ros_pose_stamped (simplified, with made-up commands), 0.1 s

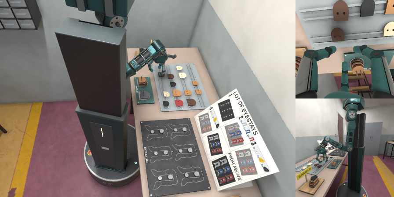R 316 -216 75, -1 0 -100, -96 29 1, 52, tips 0 -34 152, 30 17 152, -29 17 152. Base. Camera -618 -240 979, 60 4 -80, 19 -98 10
pose: {position: {x: 0.3155, y: -0.2159, z: 0.0746}, orientation: {x: 0.598, y: -0.802, z: -0.004, w: 0.004}}
gripper: {position: 0.0517}
thumb: {thumb_x: 0.0000, thumb_y: -0.0341, thumb_z: 0.1524}
index: {index_x: 0.0297, index_y: 0.0171, index_z: 0.1520}
middle: {middle_x: -0.0295, middle_y: 0.0170, middle_z: 0.1521}
base: {forward: 0.0000, left: 0.0000, turn_left: 0.000}

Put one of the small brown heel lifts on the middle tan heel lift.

pose: {position: {x: 0.3382, y: -0.2403, z: 0.0507}, orientation: {x: 0.598, y: -0.801, z: 0.000, w: 0.003}}
gripper: {position: 0.0515}
thumb: {thumb_x: 0.0000, thumb_y: -0.0337, thumb_z: 0.1526}
index: {index_x: 0.0301, index_y: 0.0172, index_z: 0.1520}
middle: {middle_x: -0.0291, middle_y: 0.0171, middle_z: 0.1520}
